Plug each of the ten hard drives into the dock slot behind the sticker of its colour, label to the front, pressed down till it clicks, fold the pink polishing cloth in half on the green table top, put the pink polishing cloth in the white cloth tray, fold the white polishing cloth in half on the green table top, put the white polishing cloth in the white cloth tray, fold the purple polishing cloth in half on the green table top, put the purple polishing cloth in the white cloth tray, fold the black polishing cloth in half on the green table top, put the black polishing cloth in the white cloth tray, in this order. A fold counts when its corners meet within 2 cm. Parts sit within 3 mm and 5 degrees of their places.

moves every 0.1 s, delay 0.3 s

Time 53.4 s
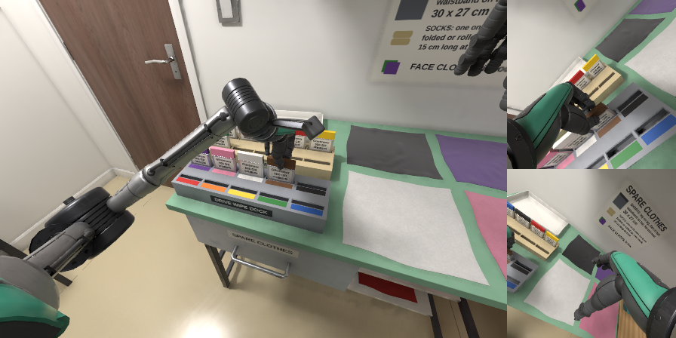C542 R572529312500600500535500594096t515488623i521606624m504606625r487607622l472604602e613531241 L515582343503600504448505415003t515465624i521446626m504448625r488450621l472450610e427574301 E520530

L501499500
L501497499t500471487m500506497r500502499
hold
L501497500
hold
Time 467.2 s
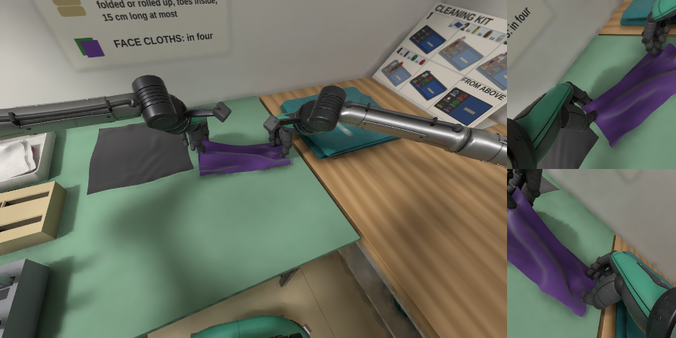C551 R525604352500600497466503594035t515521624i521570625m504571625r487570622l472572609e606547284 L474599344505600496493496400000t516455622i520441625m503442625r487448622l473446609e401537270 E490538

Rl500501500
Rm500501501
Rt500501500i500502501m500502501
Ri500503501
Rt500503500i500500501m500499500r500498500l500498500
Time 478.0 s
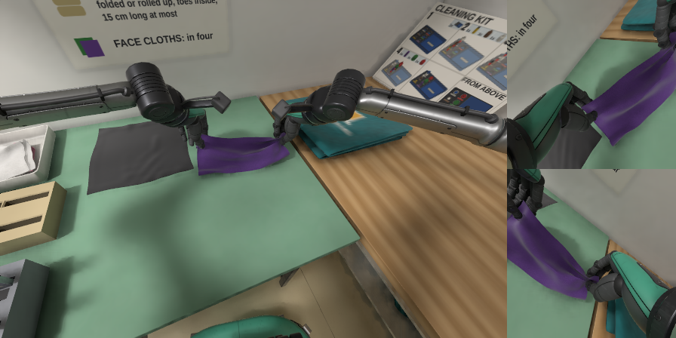C551 R526593348493600503466495594000t515544622i523556625m504555624r488551622l473553609e611543279 L474593343505600496493496400000t516455622i520441625m503443625r487448622l473446609e401534270 E490538

hold
R500496500 L500497499
R500493500 L500493499501500500500
R499487500 L499487498
R498481500 L499482498501500500500
R496474500500499500500 L497475499501500500500
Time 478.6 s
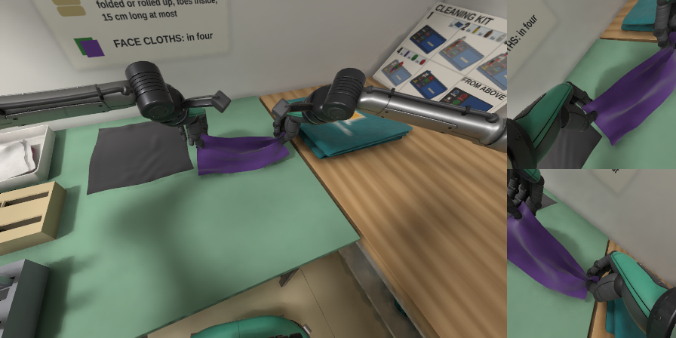C551 R526592348493600503466495594000t515544622i523556625m504555624r488551622l473553609e611543279 L474592343505600497493497400000t516455622i520441625m503443625r487448622l473446609e400534269 E490538

R494471502 L495471500501499500500
R489470506 L490470503502499500500e496487495
R483473509499500500500 L484472507e494487493
R478476513 L478476511501500500500
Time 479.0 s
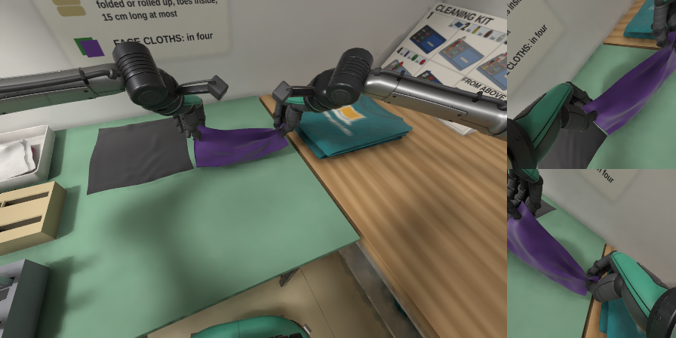C551 R524582349493600503465495594000t515544622i523556625m504555624r488551622l473553609e610540281 L473583343505600498494498400000t516455622i520441625m503443625r487448622l473446609e399531268 E490538

R475480515 L476480513
R475483516500499499500 L475482514501500500500
R477484515 L476483514502500500500
R480486513 L480486511
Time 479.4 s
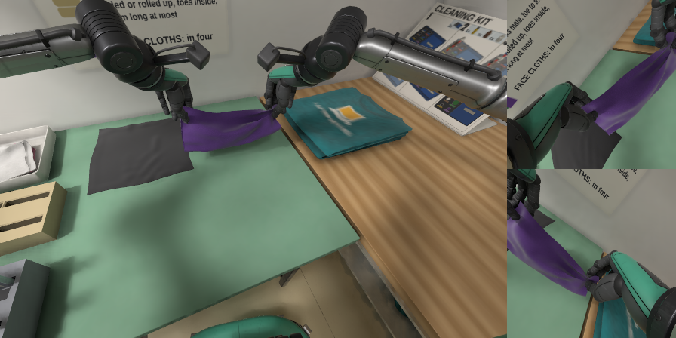C551 R516573354493600502465496594000t515544622i523556625m504555624r488551622l473553609e602538288 L465573347505600500494500400000t516455622i520441625m503443625r487448622l473446609e397527265 E490538

R484488510 L484488509501499500500
R489492507500500501500 L488492506501499500500
R493495504 L493495504502500500500
R497497502500500500500
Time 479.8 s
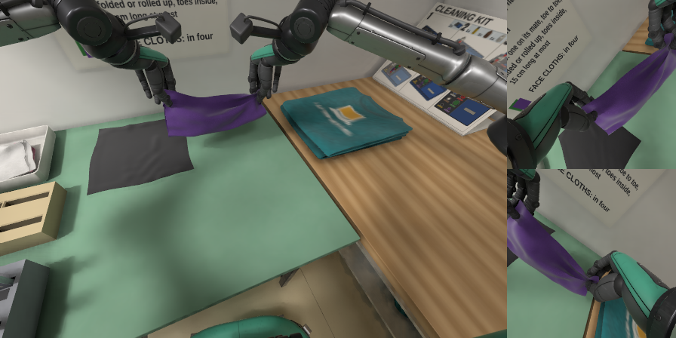C551 R507567360494600502464496593000t515544622i523556625m504555624r488551622l473553609e593536294 L456567353505600502495502400000t516455622i520441625m503443625r487448622l473446609e395526263 E490538

hold
R500500500
hold
hold
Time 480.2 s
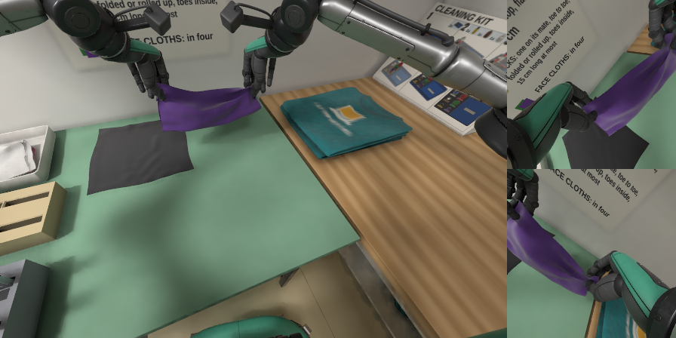C551 R506566361494600501464497593000t515544622i523556625m504555624r488551622l473553609e590535295 L455566354505600503494504400000t516455622i520441625m503443625r487448622l473446609e394526263 E490538

hold
B500502501
B500507503
B499516506
B498525509
B498533512
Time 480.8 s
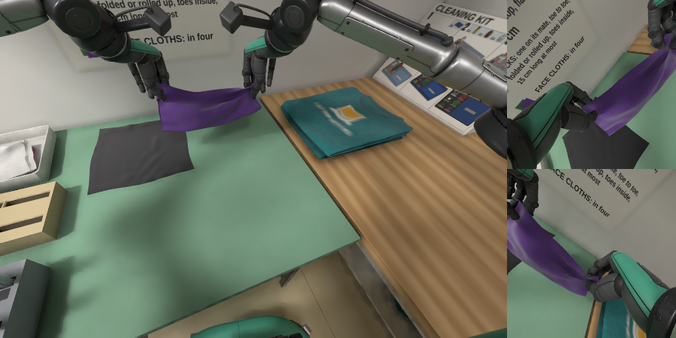C551 R506566361494600501465496593000t515544622i523556625m504555624r488551622l473553609e590535295 L455566353505600503494504400000t516455622i520441625m503443625r487448622l473446609e393526263 E490538

L496499499 B498540516
B497547518
B497553520
B496559522
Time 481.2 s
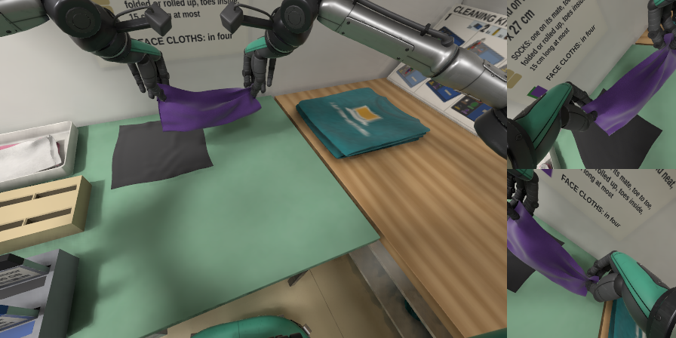C551 R506566361494600501464496593000t515544622i523556625m504555624r488551622l473553609e593535295 L455566354505600503494504400000t516455622i520441625m503443625r487448622l473446609e397526264 E490538

B496563525
B495565525
B496567526
B495567526
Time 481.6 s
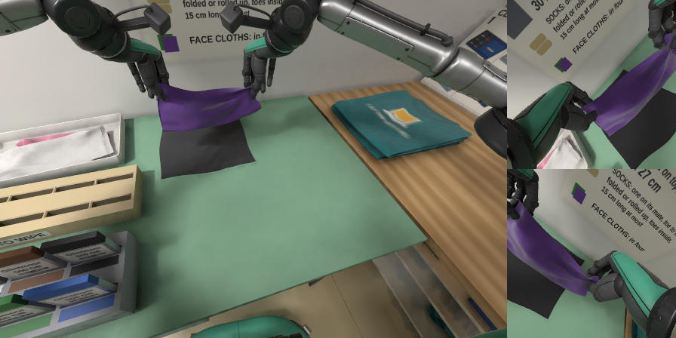C551 R506566361494600501465497593000t515544622i523556625m504555624r488551622l473553609e590535295 L455566354505600503494504400000t516455622i520441625m503443625r487448622l473446609e394526263 E490538

B495567526
B495565525
B496562524
B496557522
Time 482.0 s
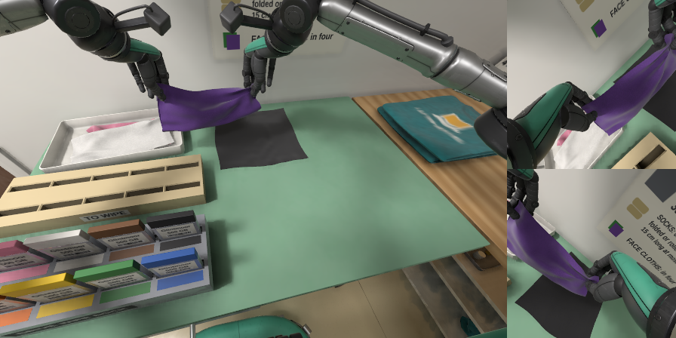C551 R506566361494600501464497593000t515544622i523556625m504555624r488551622l473553609e595535295 L455566354505600503494504400000t516454622i520441625m503443625r487448622l473446609e398526264 E490538

B497552520
B498546518
B498539515
B498531512
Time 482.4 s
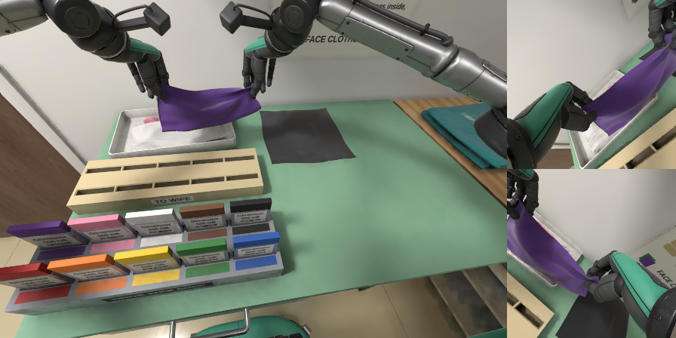C551 R506566361494600501464497593000t515544622i523556625m504555624r488551622l473553609e591535296 L455566354505600503494504400000t516454622i520441625m503443625r487448622l473446609e395526263 E490538

B498523509
B499514506
hold
hold
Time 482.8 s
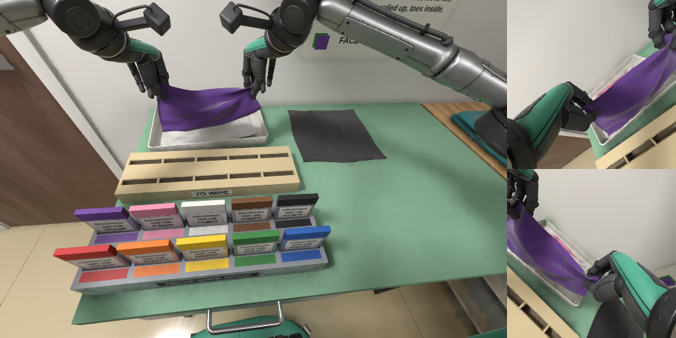C551 R506566361494600501464497593000t515544622i523556625m504555624r488551622l473553609e592535296 L455566354506600503494504400000t516454622i520441625m503443625r487448622l473446609e396526263 E490538

hold
hold
hold
hold
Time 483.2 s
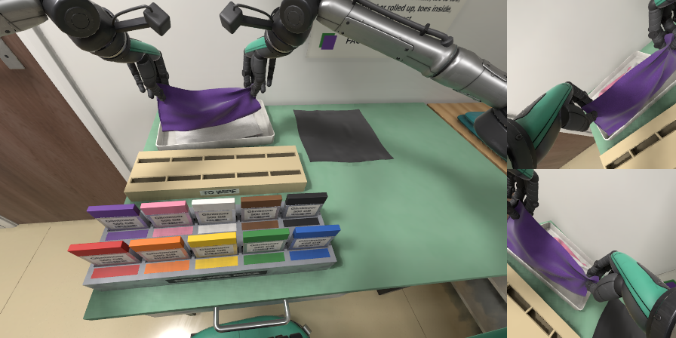C551 R506566361494600501465497593000t515544622i523556625m504555624r488551622l473553609e590535295 L455566354505600503494504400000t516454622i520441625m503443625r487448622l473446609e394526263 E490538

hold
hold
E502500
E516500
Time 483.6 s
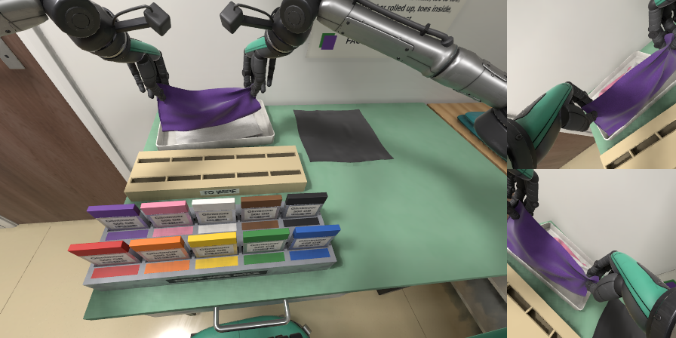C551 R506566361494600501465497593000t515544622i523556625m504555624r488551622l473553609e590535296 L455566354505600503494504400000t516454622i520441625m503443625r487448622l473446609e394526263 E490538

E534500
E544500
E536500
hold
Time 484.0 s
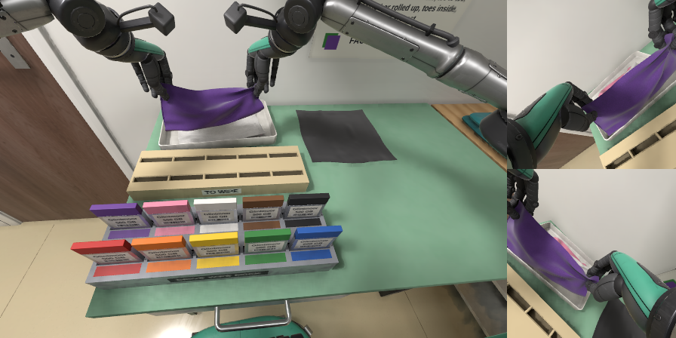C551 R512566361494600502469497595000t515544622i523556625m504555624r488551622l473553609e594535291 L461566356505600503490504401000t516454622i520441625m503443625r487448622l473446609e396526268 E493538

hold
hold
hold
hold
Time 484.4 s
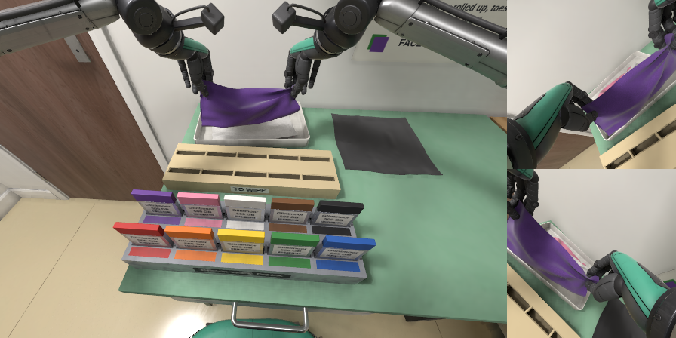C551 R528566358494600502481497598000t515544622i523556625m504555624r488551622l473553609e601535280 L477566360506600503478504403000t516454622i520441625m503443625r487448622l473446609e402526280 E500538

hold
R500501500 L500501501
R501503501 L501503503
R502507503 L502506505
R502510505 L502508507
R502514506 L502511509
R503517507 L502513512
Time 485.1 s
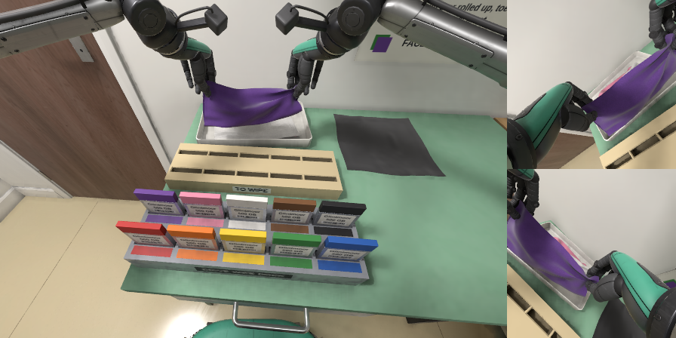C551 R529567359494600502481497598000t515544622i523556625m504555624r488551622l473553609e601536279 L478567361506600502477504403000t516454622i520441625m503443625r487448622l473446609e403527281 E500538

R503520508 L503518513
R503523508 L503521514
R502525508 L502523513
R501526507 L500523512
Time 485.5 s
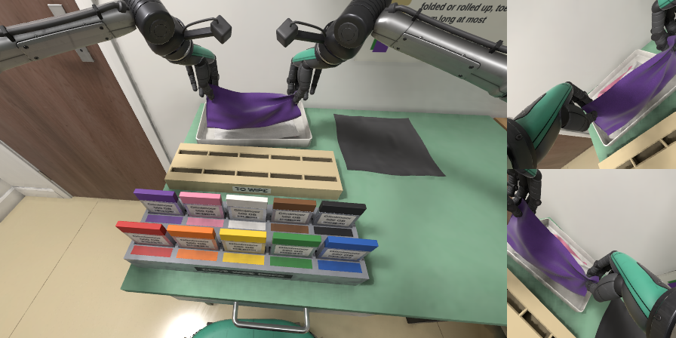C551 R530573361494600502481497598000t515544622i523556625m504555624r488551622l473553609e600539280 L479572365506600502477504403000t516454622i520441625m503443625r487448622l473446609e406529284 E500538

R501526507 L499524511
R501526507e497507501 L499524512e508507505
R500525509 L500523513500499500500
R500523511 L500521514
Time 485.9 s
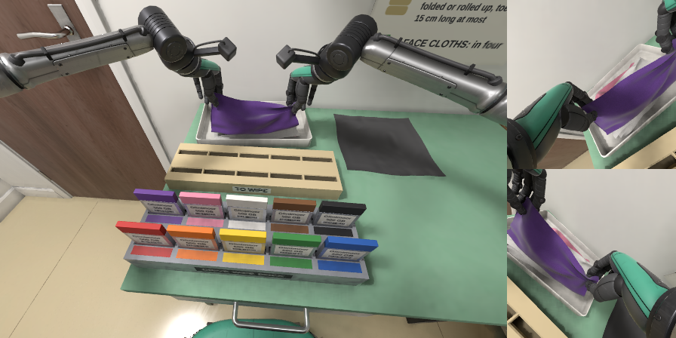C551 R531585365494600502481497598000t515544622i523556625m504555624r488551622l473553609e599543280 L479583371506600502477503403000t516454622i520441625m503443625r487448622l473446609e409534286 E500538

R500520512 L500519513
R500515513 L499516513
R499512511 L499512511
R500509509 L500510508
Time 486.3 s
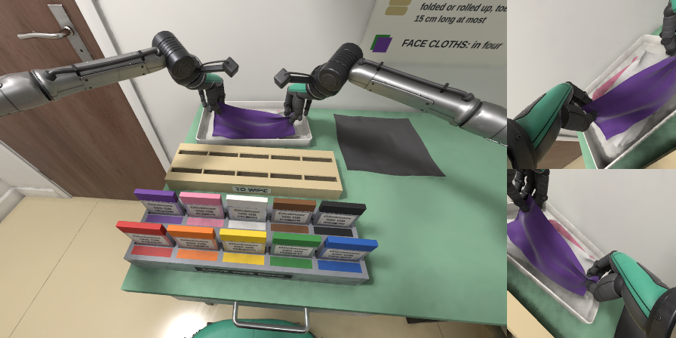C551 R531594369494600502481497598000t515544622i523556625m504555624r488551622l473553609e596546281 L479591376506600502478503402000t516454622i520441625m503443625r487448622l473446609e413537288 E500538

R500505507501499500500 L500506506
R500503505 L501503504
hold
hold
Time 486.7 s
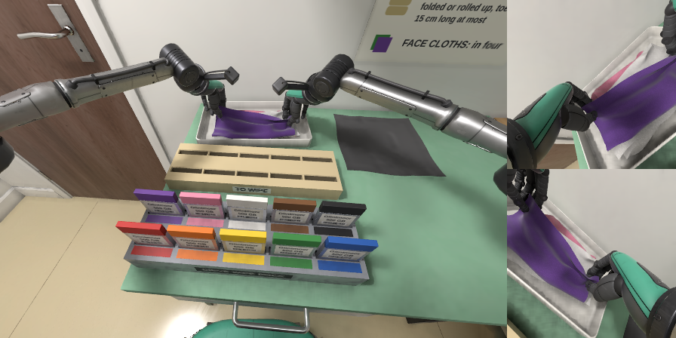C551 R531599373494600502480497598000t515544622i523556625m504555624r488551622l473553609e593548283 L479597380506600502478503402000t516454622i520441625m503443625r487448622l473446609e417540289 E500538

hold
hold
hold
hold
R500500502 L500500502
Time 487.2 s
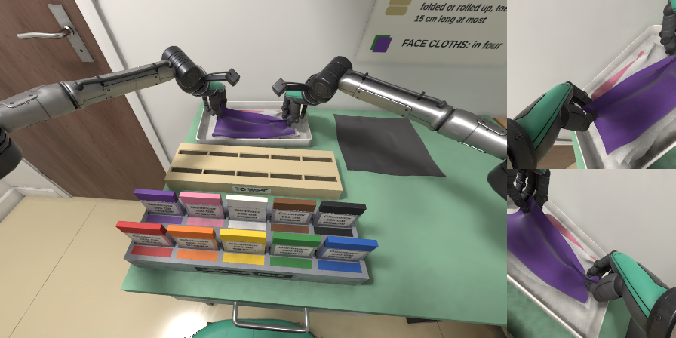C551 R531599374494600503480496598000t515544622i523556625m504555624r488551622l473553609e593548283 L479597381506600502478503402000t516454622i520441625m503443625r487448622l473446609e417540290 E500538

R499500504t503518492i497487495m500495498r500501500l500501500 L500500504t502483492i500515495m501508497r500499500l500499500
R498499504t501504498i498496498m500501500r500507500l500506500 L501500504t500497498i501506498m501501498r500494500l499494500
R499499504t500493502i499502500m500504501r500508500l501506500 L501500504t499508502i501501500m501499500r500493500l500495500
R499499503t501485502i500509500m500510501r500508499l501508500 L501499503t499517503i501493500m500492500r500490500l500491500
R500498503t501488503i500505501m500505501r500504500l500505500 L501498503t499513502i500497500m500497500r500496500l500496500
R500498503t500489502i500507501m500507501r500508500l500507500 L501498503t500512501i500493500m500493500r500493500l500493500
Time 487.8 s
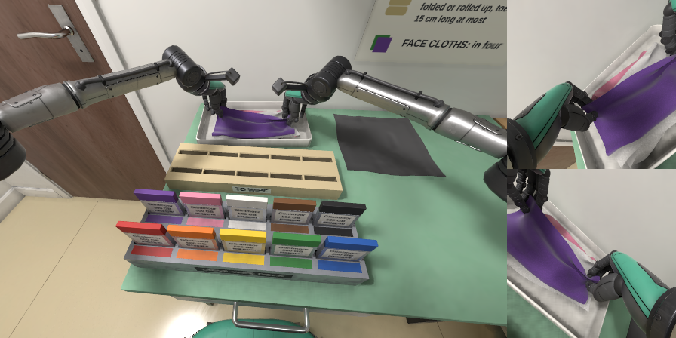C551 R530599376494600503480496598000t514542622i521557625m504557624r488557622l473558609e591548284 L480597382506600502478503402000t516457622i521442625m504442625r487443622l472441609e419540290 E500538

R499498503t500497500i500502500m500502500r500505501l499506500 L501498503t500503500i500499500m500498500r500497500l500496500
R499498503t500493500i500507500m500507500r500509500l500508500 L500498503t500506500i500493500m500494500r500493500l500492500
R499496503t500493500i500507500m500507500r500508500l500508500 L500497503t500506500i500493500m500493500r500493500l500492500
R500494502l500506500 L500494502r500494500
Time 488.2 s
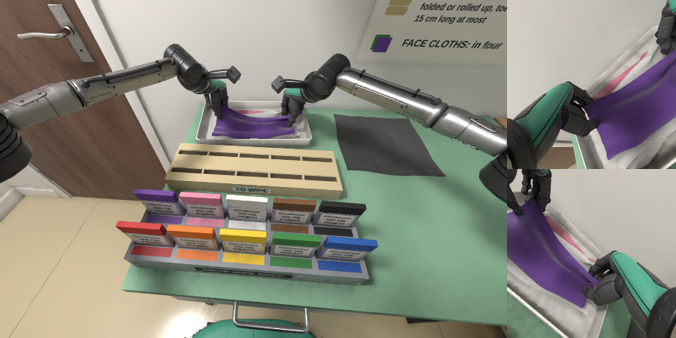C551 R530599377494600503480496598021t515528625i521564626m504565626r487564621l473565609e590548284 L480597383506600502478503402021t515472624i521436625m504436625r487436622l472435610e420540291 E500538

R500491500 L501491500t500503500
R500489500 L500489500
R500488499 L500488499
R500492499 L500492500
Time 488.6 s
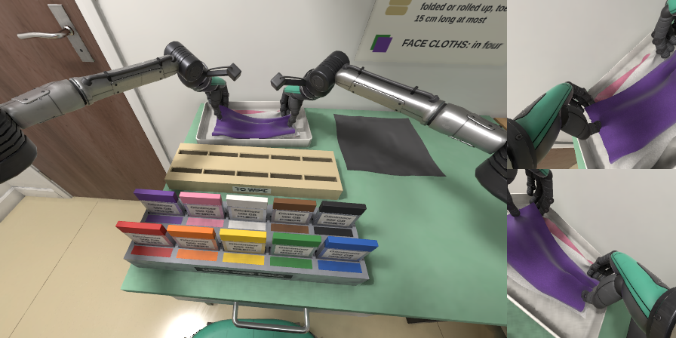C551 R530598378494600503480496598035t515522625i521571626m504572626r487572622l473574609e590548285 L480595384506600502478503402034t515477624i521429625m504428625r487428622l472426610e421539291 E500538

L500496500
R500500500
hold
hold
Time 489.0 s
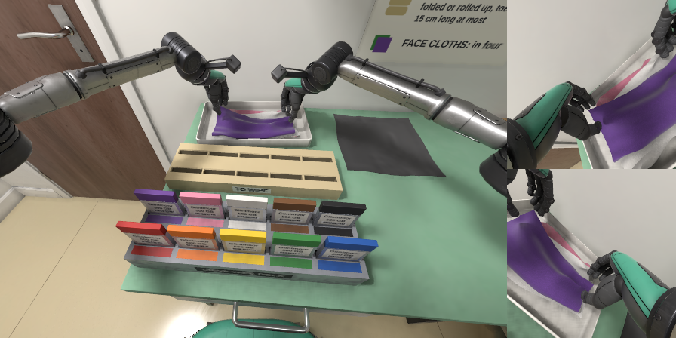C551 R530594378494600503480496598035t515521625i521572626m504572626r487573622l473574609e590547285 L480592385506600502478503402035t515478624i521428625m504428625r487428622l472426610e421538291 E500538

hold
R503499500500494500500 L497499499500506500500
R507497500500489500500 L493498499500511500500
R515495500500486500500 L487496498500514500500
R520494500500485500500 L482495497500515500500e487499495
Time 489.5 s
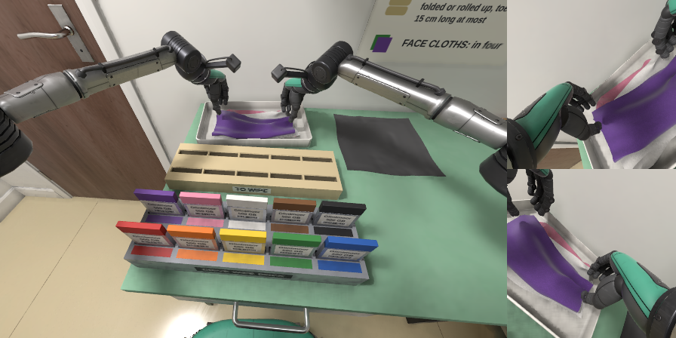C551 R531594378494600502475496597035t515521625i521572626m504572626r487573622l473574609e590547285 L479592384506600502473503404035t515478624i521428625m504428625r487428622l472426610e420539291 E500538

R528493500500485500500e513496493 L475494496500515500500
R533492500500486501500 L470494496500514500500
R537492501500486500500 L468495496500514500500
R536497500500485500500 L468498495499515500500
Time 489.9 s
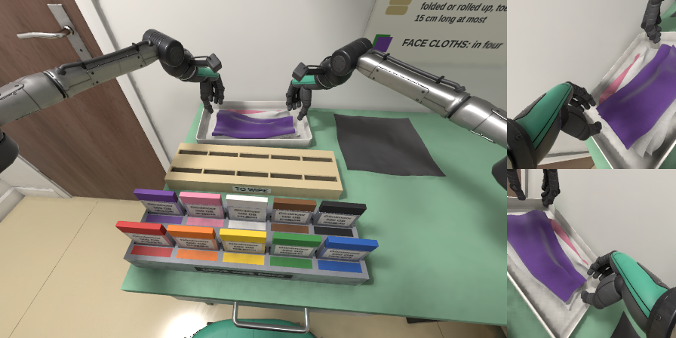C551 R538592378494600501457497590035t515521625i521572626m504572626r487573622l473574609e594546283 L473590383506600501456503410035t515478624i521428625m504428625r487428622l472426610e415539289 E500538

R530498500500485500500 L472500496499515500500
R525500500500486500500 L477500497500515500500
R518500500500486500500 L485501498500515500500
R512500500500486500500 L490500499500514500500
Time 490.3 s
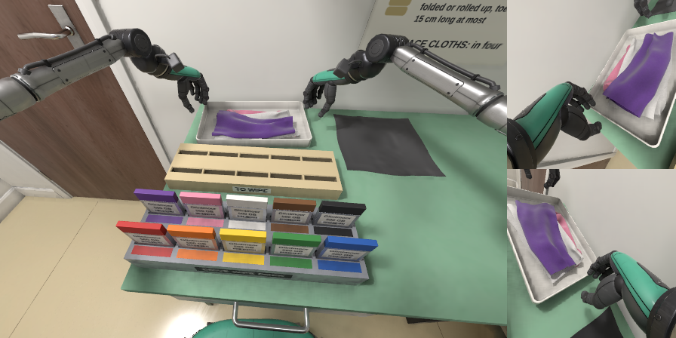C551 R552590378493600500440496580035t515521625i521572626m504572626r487573622l473574609e598546280 L460589382506600499439503421035t515478624i521428625m504428625r487428622l472426610e410541286 E500538

R505499500500491500500 L496500499500509500500
hold
hold
hold
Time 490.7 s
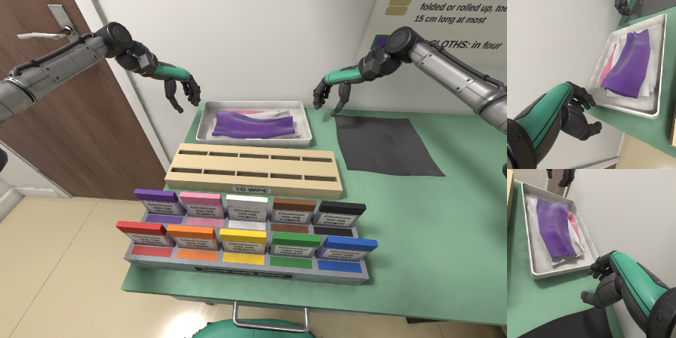C551 R558590378493600499426496568035t515521625i521572626m504572626r487573622l473574609e595547282 L455589382507600499425504434035t515478624i521428625m504428625r487428622l472426609e412542287 E500538

hold
hold
R505501499502500501500 L495502499501499498500
R512501498504500503500 L488503498503499496500
R522502497504501505500 L476506497505499496500
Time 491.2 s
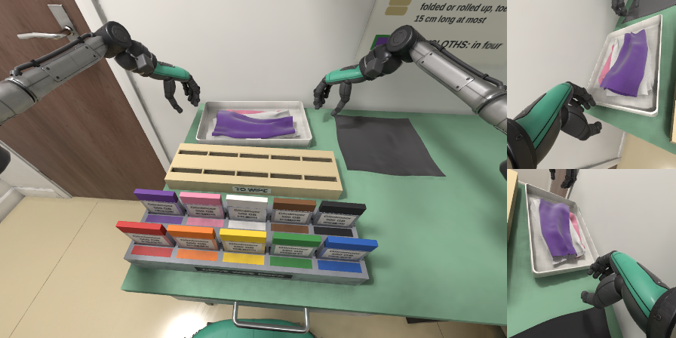C551 R558590378493600499426496568035t515521625i521572626m504572626r487573622l473574609e595547282 L455589382507600499425504434035t515478624i521428625m504428625r487428622l472426610e412542287 E500538

R529502496504501506500 L468509496505499495500
R537507495505501505500 L461514495505499495500
R540510495505501505500e516506485 L458518495504499495500e483511486
R538512496505501505500 L461519495504499495500e487510487
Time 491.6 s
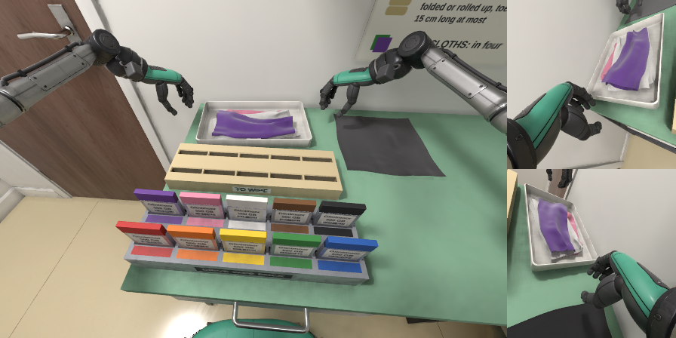C551 R565591377487599504428488568035t515521625i521572626m504572626r487573622l473574609e600549278 L447591381512599504427512433035t515478624i521428625m504428625r487428622l472426609e406546283 E500538

R533511497504501505500 L466518496505499495500
R523509497504501505500 L476513497505500495500
R515506497504501505500 L484509497504499496500
R508503498503501503500 L493504498503499497500
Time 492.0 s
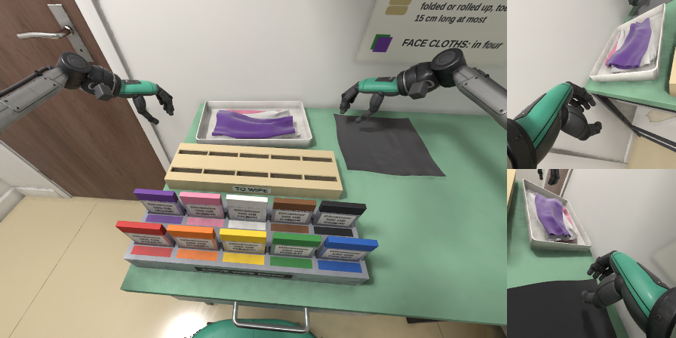C551 R580595375480597511430478567035t515521625i521572626m504572626r487573622l473574609e605552273 L431599380519597511429522433035t515478624i521428625m504428625r487428622l472426609e400551277 E500538

hold
hold
hold
hold
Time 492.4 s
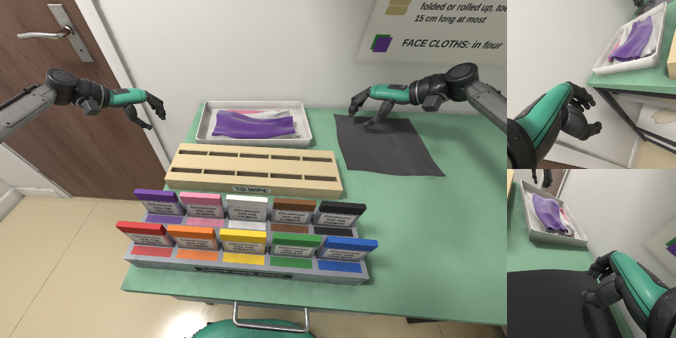C551 R584597375476596516432472567035t515521625i521572626m504572626r487573622l473574609e607554271 L427601379524596516431528434035t515478624i521428625m504428625r487428622l472426609e398553275 E500538

hold
R495497499498504499500t500503500i500498500m500499500r500497500l500497500 L504496499498496501500t500498500r500503500l500503500
R489493498497508498500t501508498i500496499m500498499 L508492498496492502500t500493499i500502500m500502500
R480487495496510498500t500503500i500498500m500499500 L515485496496490502500t500498500l500501500
R473484493496510498500t500505499i500497499m500498499r500499500 L521479494496490502500t500497500l500501500
R464483491496510498500t500507498i500496499m500497499 L529476492496490502500t501492498i500505499m500503499
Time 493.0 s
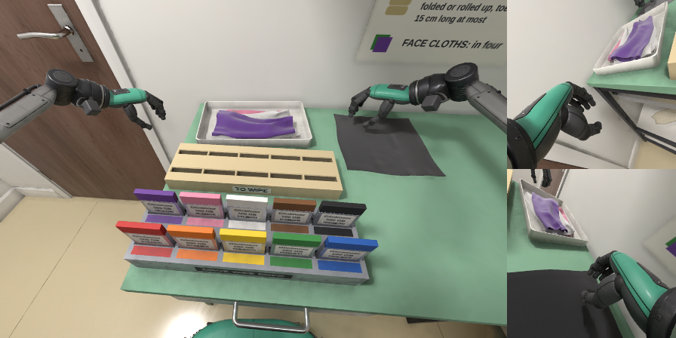C551 R583596374478596515434474570033t515523625i521571626m504572625r487571622l473573609e608554269 L428600379522596514433526431034t515477624i521428625m504428625r487429622l472427610e397552274 E500538

R459485490496510498500t500498500i500501500m500499500 L535477491496490502500t501500500i500501500m500501500
R455488490496510498500i500502501m500500501e502488502 L539482489496490502500t500504501e497482500
R454492490495510498500 L542487488495490502500e501483504
R453494490495511498500t500498501 L543492488495489502500e505487507
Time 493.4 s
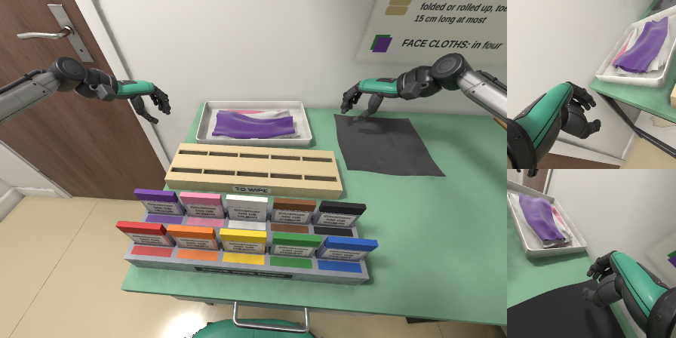C551 R571591372483598512444481581022t515531623i521566624m504569624r488570621l473571609e612550266 L438592376517598512443519420023t516470623i521433625m504431625r487431622l472429610e393546272 E500538

R453496490495511498500 L544495487496489502500e508491510
R454497490496510498500 L544496487496490502500e511493512
R455499489496510498500 L543498486495490502500e514494514
R458500490495510498500 L539500488495489502500
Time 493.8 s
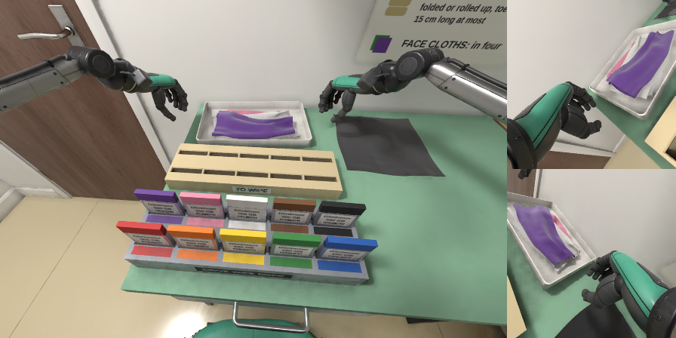C551 R552588368488599508456488589029t515525624i521569626m504569625r488570621l473571609e610546270 L454588371512599507455512412029t515475625i521431625m504431625r487431622l472429610e394541274 E500538

R463500492495510498500 L533501489496489502500
R473501494496510497500 L524500492496490502500
R483500496496510497500 L516500495496491502500
R492499498 L508500498497494502500
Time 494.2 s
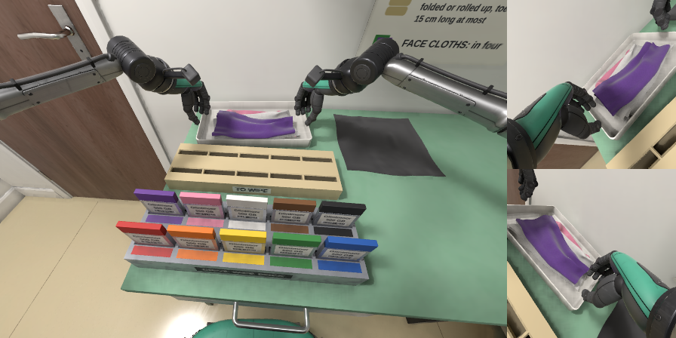C551 R535587364492600503469495595029t515525625i521569626m504569625r488570621l473571609e602546277 L471587365508600503468505405029t515475625i521431625m504431625r487431622l472429610e401539280 E500538

R497499500499502500500 L503499499
R500500500
hold
hold
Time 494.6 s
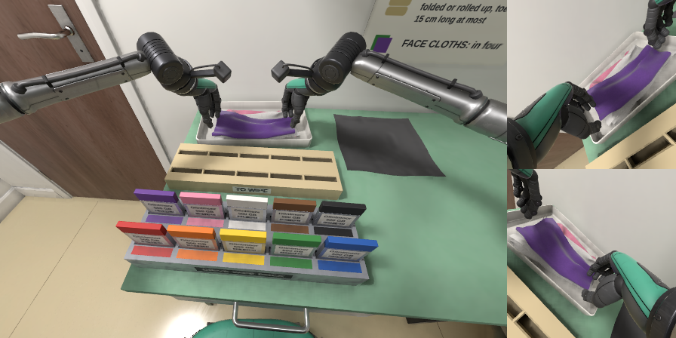C551 R528587363495600499480500598029t515525625i521569626m504569625r488570621l473571609e598545280 L477588363505600499478500402029t515475625i521431625m504431625r487431622l472429610e405538283 E500538

hold
L500500500 B500498500
B500491499
B500481497
B499470495
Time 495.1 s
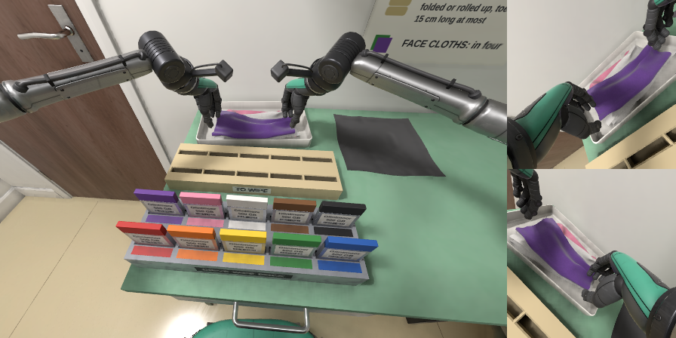C551 R528587363495600499480500598029t515525625i521569626m504569625r488570621l473571609e598545280 L477587363505600499478500402029t515475625i521431625m504431625r487431622l472429610e405538283 E500538

B499461493
B499452492
B499446492
B499440491
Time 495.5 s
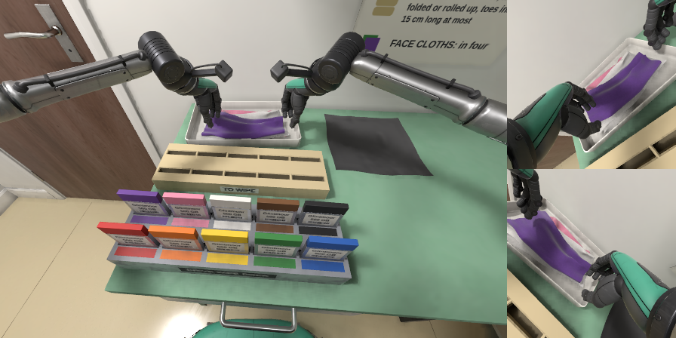C551 R529587363495600499480500598029t515525625i521569626m504569625r488570621l473571609e599545280 L477588363505600499478500402029t515475625i521431625m504431625r487431622l472429610e405538283 E500538

B499436490
B498433489
B498433489
B499434489
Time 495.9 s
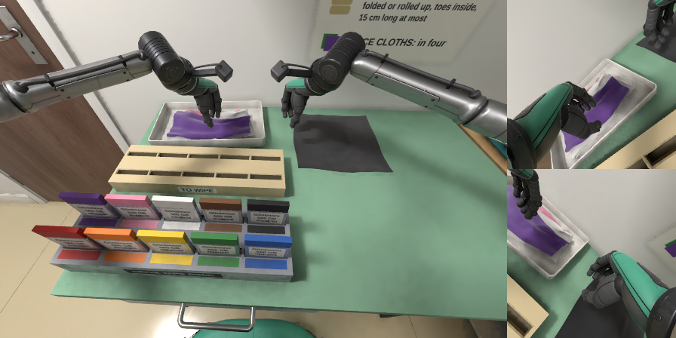C551 R528587363495600499480500598029t515525625i521569626m504569625r488570621l473571609e595545281 L477588363505600499478500402029t515475625i521431625m504431625r487431622l472429610e401538282 E500538

B499438490
B499443491
B499449492
R498499499 B499456493
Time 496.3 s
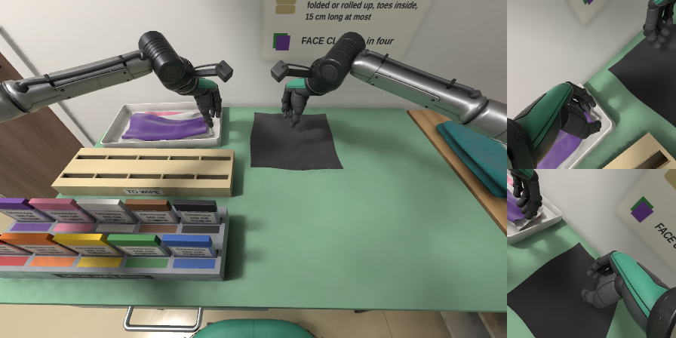C551 R528588363494600499480500598029t515525625i521569626m504569625r488570621l473571609e594545281 L477588363505600498478500402029t515475625i521431625m504431625r487431622l472429610e401538282 E500538

B499465494
B499475496
B500486498
hold
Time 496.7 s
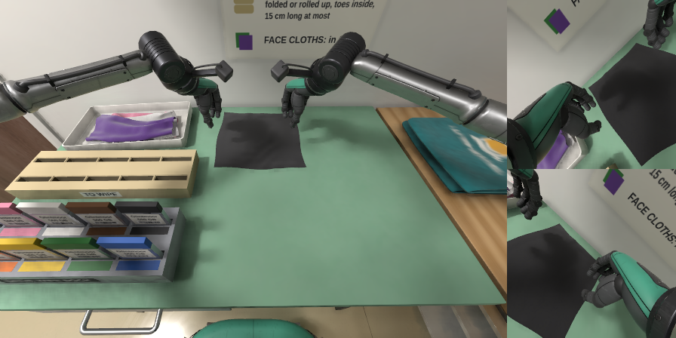C551 R528588363494600499480500598029t515525625i521569626m504569625r488570621l473571609e597546280 L476587363504600499478500402029t515475625i521431625m504431625r487431622l472429610e404538283 E500538

hold
hold
hold
hold
